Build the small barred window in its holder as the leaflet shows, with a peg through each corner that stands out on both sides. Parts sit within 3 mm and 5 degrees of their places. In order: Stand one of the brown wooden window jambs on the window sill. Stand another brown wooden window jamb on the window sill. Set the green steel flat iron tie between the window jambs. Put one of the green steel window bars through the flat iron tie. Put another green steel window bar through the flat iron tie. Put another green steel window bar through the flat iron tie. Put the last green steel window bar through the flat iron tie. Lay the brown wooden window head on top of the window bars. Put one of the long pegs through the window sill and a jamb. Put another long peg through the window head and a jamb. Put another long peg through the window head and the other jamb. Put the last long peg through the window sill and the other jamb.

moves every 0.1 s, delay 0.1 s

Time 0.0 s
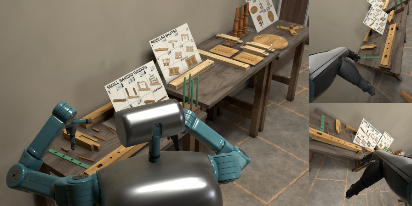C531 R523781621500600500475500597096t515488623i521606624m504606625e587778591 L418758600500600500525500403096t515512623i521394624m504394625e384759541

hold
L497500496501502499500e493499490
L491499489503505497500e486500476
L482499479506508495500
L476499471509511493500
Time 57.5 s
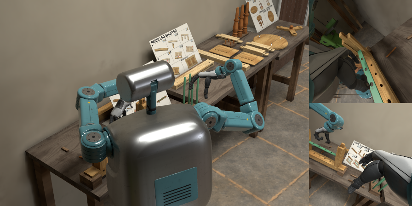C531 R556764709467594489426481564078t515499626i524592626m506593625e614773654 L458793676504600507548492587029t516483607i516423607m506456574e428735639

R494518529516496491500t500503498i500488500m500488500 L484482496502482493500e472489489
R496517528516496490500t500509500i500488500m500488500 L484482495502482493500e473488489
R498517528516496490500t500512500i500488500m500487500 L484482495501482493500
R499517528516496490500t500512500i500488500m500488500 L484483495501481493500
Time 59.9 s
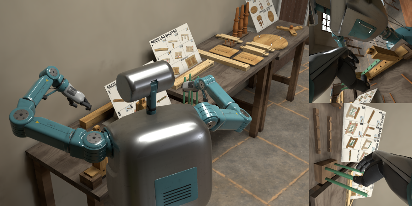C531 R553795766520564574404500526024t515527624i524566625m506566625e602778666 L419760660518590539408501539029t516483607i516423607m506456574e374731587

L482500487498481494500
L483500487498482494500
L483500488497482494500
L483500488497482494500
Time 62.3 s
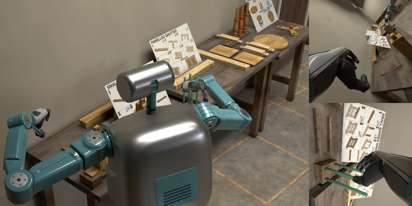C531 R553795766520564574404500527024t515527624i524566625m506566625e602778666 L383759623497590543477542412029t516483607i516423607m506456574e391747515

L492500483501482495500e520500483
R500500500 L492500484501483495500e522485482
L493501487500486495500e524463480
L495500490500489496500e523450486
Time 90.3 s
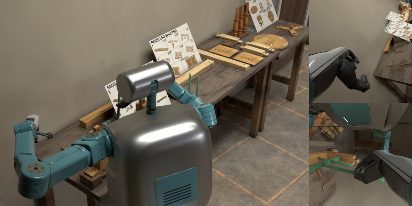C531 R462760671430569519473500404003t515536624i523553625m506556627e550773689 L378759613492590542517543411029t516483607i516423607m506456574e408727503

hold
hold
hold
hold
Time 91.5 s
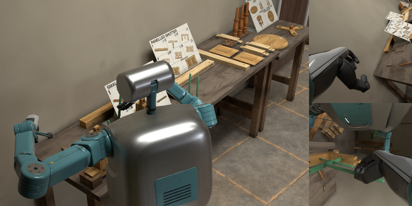C531 R463762670430569519473500404003t515536624i524553625m506556626e552775688 L378759613492590542517543411029t516483607i516423607m506456574e408727503

hold
Rt499510497i498496499m500490495
hold
hold
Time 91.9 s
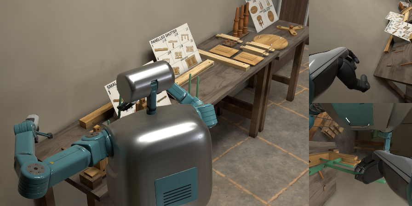C531 R463763670430568520473500404003t513536624i524552625m505556626e553776687 L378759613491590542517543411029t516483607i516423607m506456574e408727503

R500498500
R500492500
R499490501t501511497i500500499
R500491500
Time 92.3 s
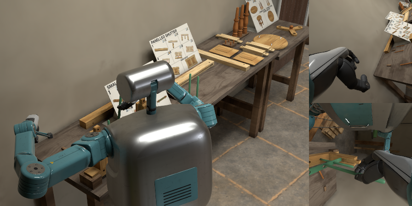C531 R463762670430569519473500404003t513535624i523550624m506556626e552775688 L378759613492590542517543411029t516483607i516423607m506456574e408727503

R500495500
hold
R500499500
hold
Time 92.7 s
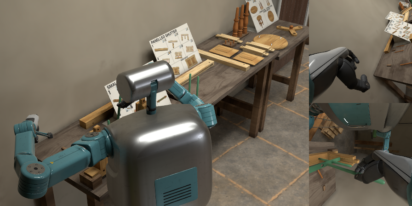C531 R463760670430569519473500404003t514536624i523551624m506556626e551773689 L378759613492590542517543411029t516483607i516423607m506456574e408727503

hold
hold
hold
hold
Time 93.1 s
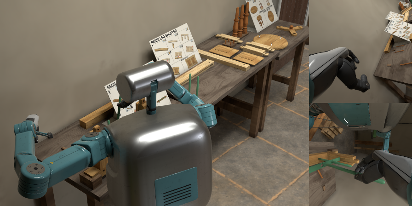C531 R463760670430569519473500404003t514536624i523551624m506556626e551773689 L378759613492590542517543411029t516483607i516423607m506456574e408727503

hold
R502502503
R504503507
R505504508
R504503506
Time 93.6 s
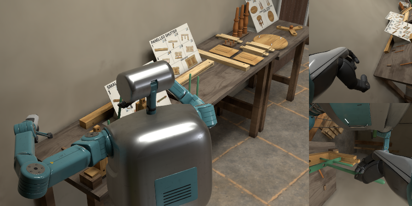C531 R464761672430569519473500404003t514536624i523551624m506556626e552774688 L378759613492590542517543411029t516483607i516423607m506456574e408727503

hold
R500500502
hold
hold
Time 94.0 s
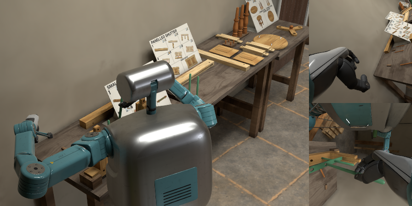C531 R465761673430569519473500404003t514536624i523551624m506556626e553774688 L378759613492590542517543411029t516483607i516423607m506456574e408727503

hold
Rt501511496m500489494
hold
hold
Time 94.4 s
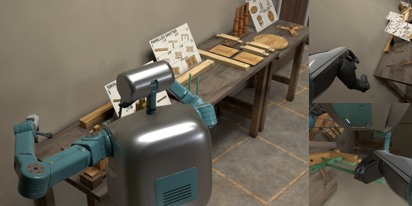C531 R465761673430569519473500404003t514536624i523551624m507556626e553774688 L378759613492590542517543411029t516483607i516423607m506456574e408727503

R501503500
R501506500
R500508500
R500508500
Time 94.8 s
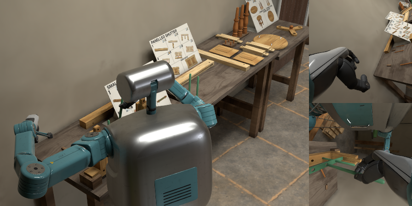C531 R465763673430569519473500404003t515535624i523551624m507556626e554775688 L378759613492590542517543411029t516483607i516423607m506456574e408727503

hold
hold
hold
hold
R496509497501500498500
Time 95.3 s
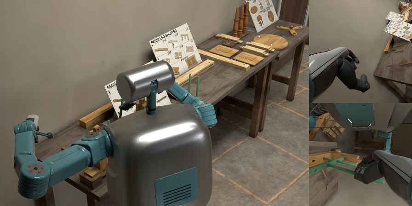C531 R465765673430569519473500404003t515535624i523551624m507556626e555776687 L378759613492590542517543411029t516483607i516423607m506456574e408727503

R492518495503499495500
R488525493504499492500
R487528493504500492500
R490531494503500494500
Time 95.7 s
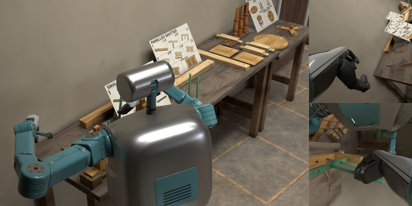C531 R462771672435573521474505403003t515535624i523551624m507556626e552777687 L378759613492590542517543411029t516483607i516423607m506456574e408727503

R494531496502500496500
R498526498
R499521499501500499500
R500515499
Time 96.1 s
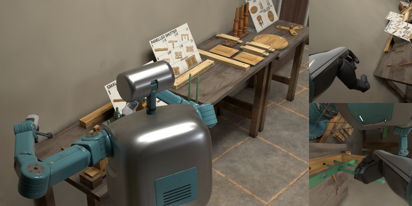C531 R459784670440576524475510404003t515535624i523551624m507556626e551781685 L378759613492590542517543411029t516483607i516423607m506456574e408727503

R500512500
R501512500
R501514500
R501513500i500500501
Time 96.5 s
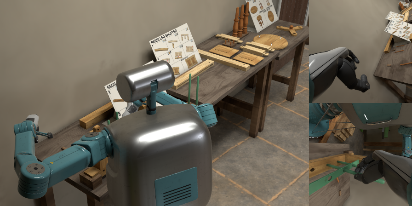C531 R459790670440576524475511404003t515535624i523551624m507556626e552784683 L378759613492590542517543411029t516483607i516423607m506456574e408727503

R500511500
R500507500
hold
hold
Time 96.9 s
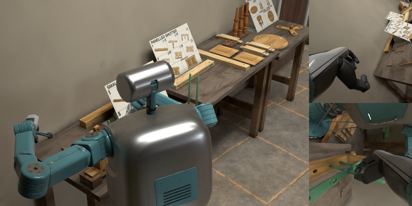C531 R459794670440576524475511404003t515535624i523551624m507556626e554786682 L378759613492590542517543411029t516483607i516423607m506456574e408727503

hold
Rt500506499m499495498
Rt500501500m500499500
Rt500499500i500501500m500501500
R500501500t500499500i500502500m500502500
R500500500t500498499i500503500m500502499
R501498499t500498499i500504500m500503499
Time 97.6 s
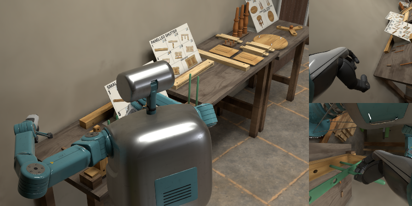C531 R459795670440576524475511404007t514533624i523552624m507558626e554786682 L378759613492590542517543411029t516483607i516423607m506456574e408727503

R505493497t501492500i500512501m500510500
R510487496t501494501i501511501m500508500
R513484495t501497501i501509501m499505500
R513483495
